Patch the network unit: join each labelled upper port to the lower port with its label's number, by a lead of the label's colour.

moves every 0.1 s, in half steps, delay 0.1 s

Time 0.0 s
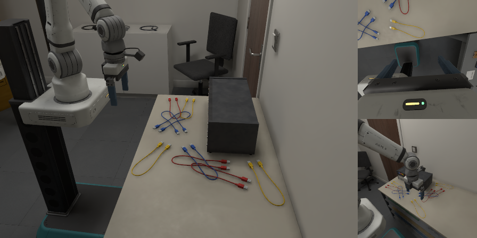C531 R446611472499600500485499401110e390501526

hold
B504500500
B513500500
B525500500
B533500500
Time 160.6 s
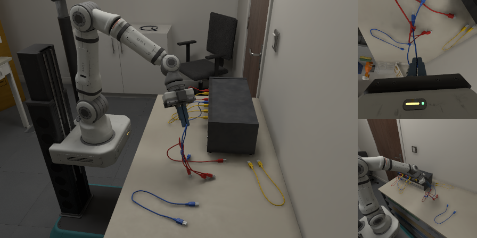C531 R503636465523576439593501537002e410553531

R501470502
R511494500
hold
hold
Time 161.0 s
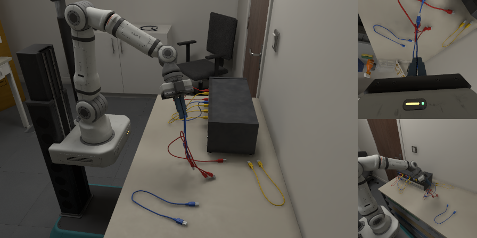C531 R501629466523576439593501537002e406553532

hold
hold
hold
hold
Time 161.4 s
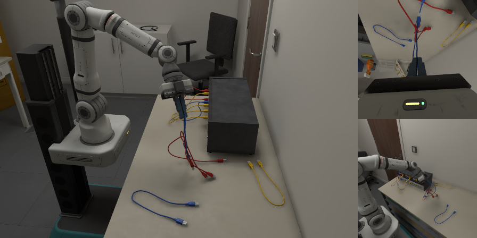C531 R502629465524576439593501537002e406553532

R480512493
R466520491
R480496519
R514474548
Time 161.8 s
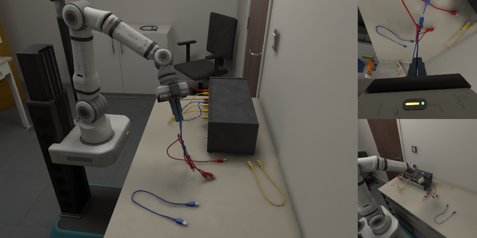C531 R497632465524576440593501537002e404553533

R548494532
R564526488
R535508448
R484472435
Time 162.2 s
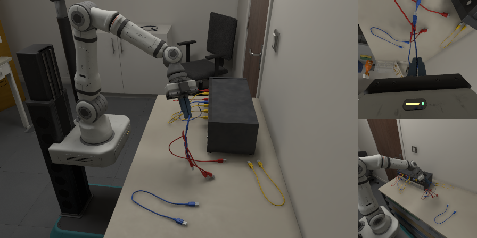C531 R507632467523576440593502537002e409553531

R440484467
R433522511
R469506550
R515470561
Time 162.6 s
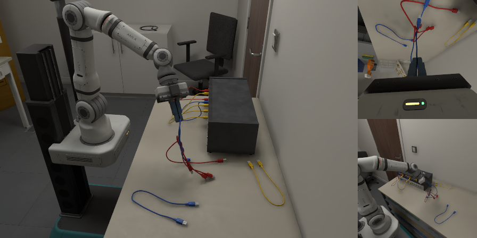C531 R496631464524576439593501537002e404553533

R550488531
R556522489
R525506466
R484468468
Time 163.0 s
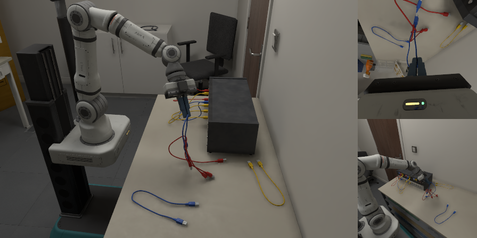C531 R506631467523576440593501537002e408553532

R471462488
R485480506
hold
hold
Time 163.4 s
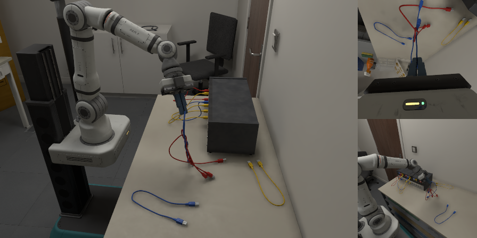C531 R502625465524576439593501537002e404553533

hold
hold
hold
hold
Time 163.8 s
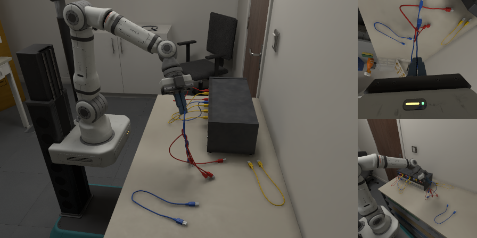C531 R502625466524576439593501537002e404553533

hold
hold
R487520501
R476542499
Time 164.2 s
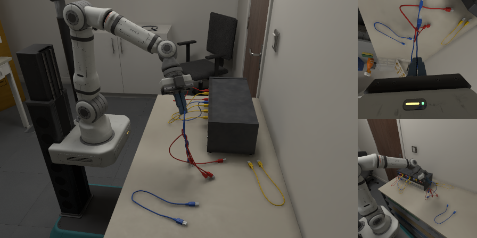C531 R501625466524576439593501537002e404553533

R467560499
R464570498499502498500
R464576498497502499500
R465576500496500500500
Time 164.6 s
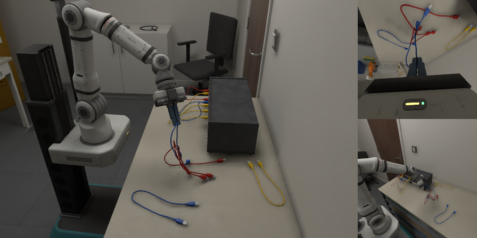C531 R494639465524575439593500537002e403553533

R470576500495500498500
R475574498492500497500
R482566499492500497500
R489552500495500498500
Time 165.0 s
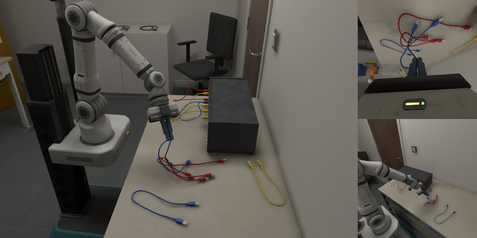C531 R488655465525572435593501537002e407553531

R494528500
hold
hold
hold
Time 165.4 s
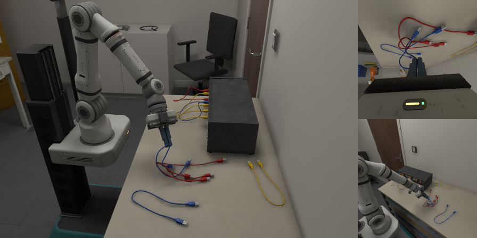C531 R487660465526571434593501537002e411553530

hold
hold
hold
hold
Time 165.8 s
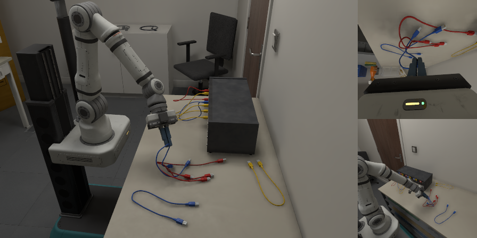C531 R487660465526571434593501537002e411553530

hold
hold
hold
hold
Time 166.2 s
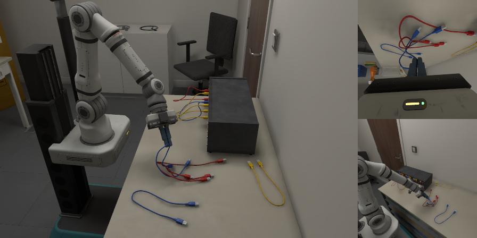C531 R487660465526571434593501537002e411553530

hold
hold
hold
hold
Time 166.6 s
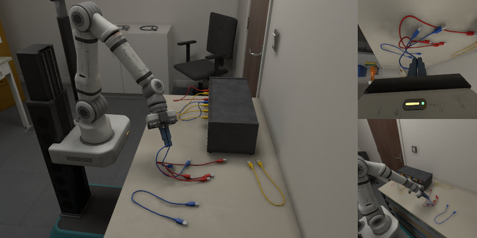C531 R487660465526571434593501537002e411553530

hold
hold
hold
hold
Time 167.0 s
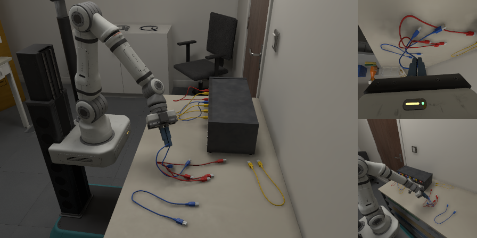C531 R487660465526571434593501537002e411553530

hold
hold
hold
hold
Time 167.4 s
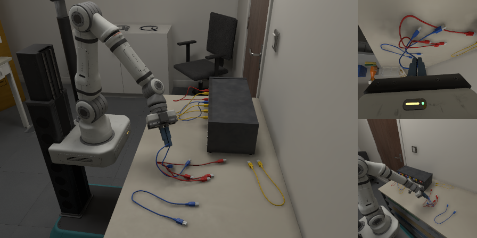C531 R487660465526571434593501537002e411553530

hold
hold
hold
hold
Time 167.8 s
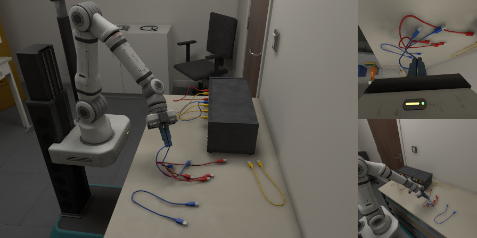C531 R487660465526571434593501537002e411553530

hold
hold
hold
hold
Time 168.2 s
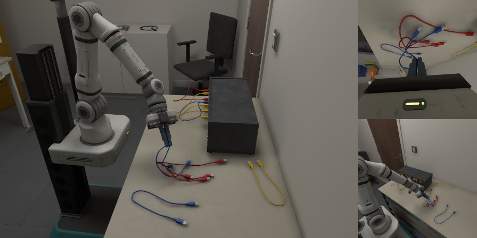C531 R487660465526571434593501537002e411553530

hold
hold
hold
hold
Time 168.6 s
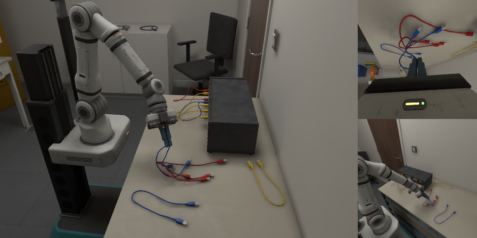C531 R487660465526571434593501537002e411553530

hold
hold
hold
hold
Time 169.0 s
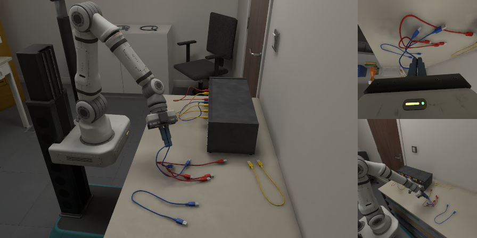C531 R487660465526571434593501537002e411553530

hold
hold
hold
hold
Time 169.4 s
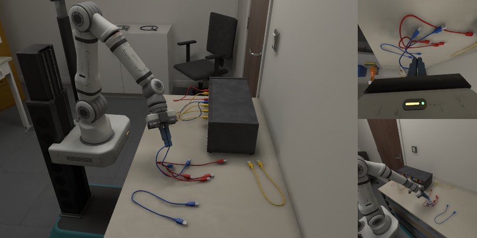C531 R487660465526571434593501537002e411553530

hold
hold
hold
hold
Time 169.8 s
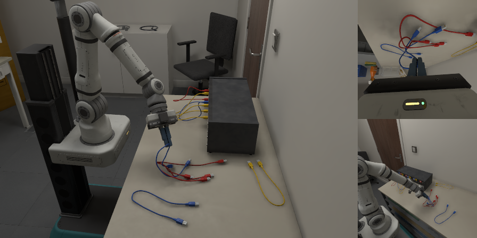C531 R487660465526571434593501537002e411553530

R499494472502506499500
R497486442504512500500
R499480426505516502500
R502470423503516503500
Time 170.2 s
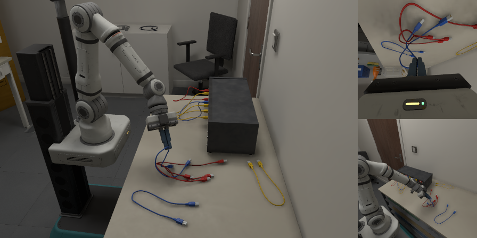C531 R487658457522572435595500532002e412554528

R507460425501516502500
R511452428500516500500
R516448439497512499500
R515452448493510499500
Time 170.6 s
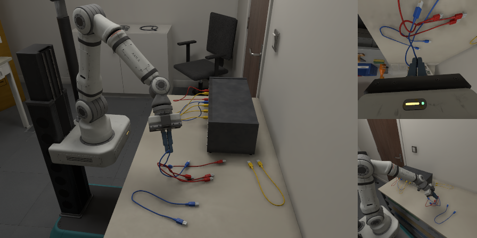C531 R489649441513574434598500520002e415555524

R508482466
R502510484
R500496489
R500470489
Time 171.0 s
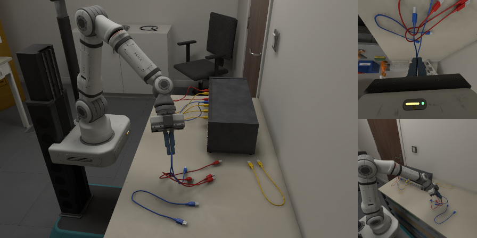C531 R490647435511572431599501517002e418556521

R497488488
R498522490
R500512489
R499478492
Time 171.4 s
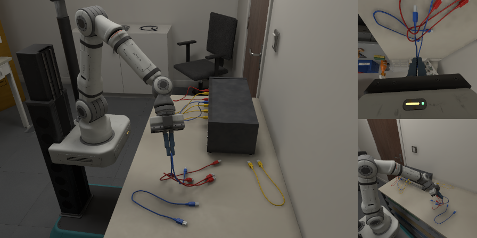C531 R490646433512572431598501517002e418556520

R498472496
R499488498
R502498499
hold
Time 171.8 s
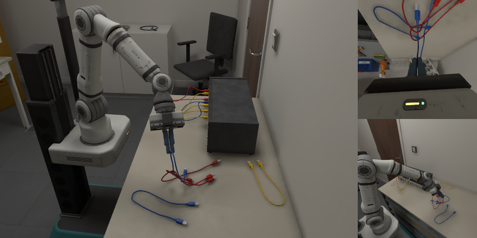C531 R490642432512571431599501517002e417555521

hold
hold
hold
hold
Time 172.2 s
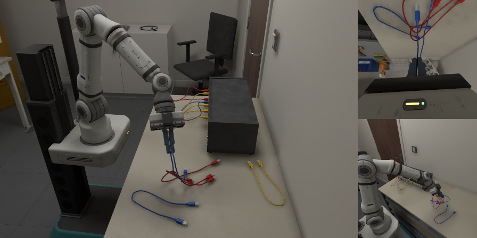C531 R490642432512571431599501517002e417555521

hold
hold
hold
hold
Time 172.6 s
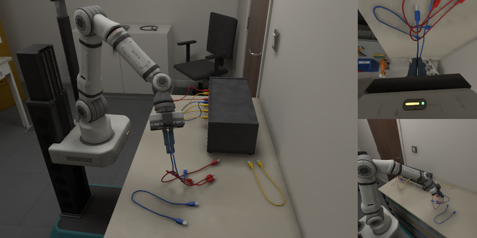C531 R490642432512571431599501517002e417555521

hold
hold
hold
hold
